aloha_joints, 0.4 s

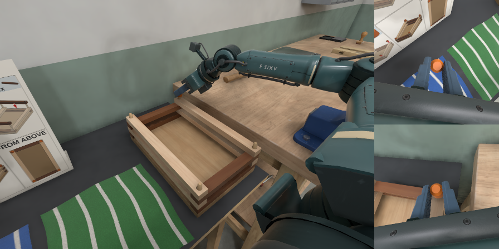R joints 103 79 -104 99 -86 40 -2, 561 -397 122, 70 26 -67, 35 -94 0, 21. L joints 100 59 -84 118 96 -70 11, 456 156 169, 33 -39 -86, -76 -65 0, 21. Torso joints 283. Base. Head -39 38. Camera 97 -54 424, 61 -50 -61, -63 -78 0
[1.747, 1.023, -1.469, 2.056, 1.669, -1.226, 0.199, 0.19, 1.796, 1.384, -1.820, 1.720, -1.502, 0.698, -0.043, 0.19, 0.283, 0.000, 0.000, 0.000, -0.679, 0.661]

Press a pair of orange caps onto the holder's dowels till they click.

[1.747, 1.023, -1.469, 2.056, 1.670, -1.226, 0.199, 0.11, 1.776, 1.383, -1.826, 1.720, -1.509, 0.673, -0.043, 0.11, 0.283, 0.000, 0.000, 0.000, -0.679, 0.662]
